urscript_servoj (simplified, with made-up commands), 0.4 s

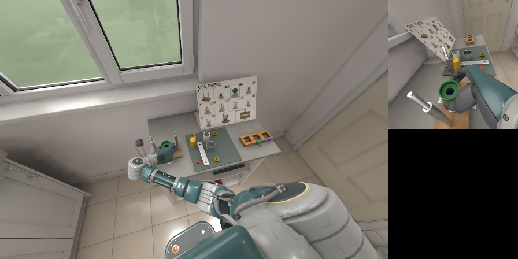R joints 20 -2 -44 78 -47 -105 159, 545 -70 93, 74 -23 -64, -30 -95 0, 53, tips 15 13 124, 24 81 125, 6 80 125, -10 43 56, -22 42 51. Torso joints 801. Base. Head -26 51. Camera 121 -35 736, 56 -28 -78, -44 -90 0
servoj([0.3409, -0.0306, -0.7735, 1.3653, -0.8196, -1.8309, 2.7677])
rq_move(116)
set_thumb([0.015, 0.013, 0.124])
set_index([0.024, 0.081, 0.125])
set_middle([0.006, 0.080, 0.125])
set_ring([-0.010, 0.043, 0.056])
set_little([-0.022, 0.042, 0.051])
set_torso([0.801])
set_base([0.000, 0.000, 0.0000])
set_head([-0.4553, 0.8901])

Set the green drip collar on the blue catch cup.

servoj([0.3378, -0.0322, -0.7717, 1.3502, -0.8197, -1.8184, 2.7789])
rq_move(109)
set_thumb([0.015, 0.011, 0.124])
set_index([0.024, 0.082, 0.126])
set_middle([0.006, 0.081, 0.126])
set_ring([-0.010, 0.044, 0.056])
set_little([-0.021, 0.042, 0.051])
set_head([-0.4537, 0.8899])
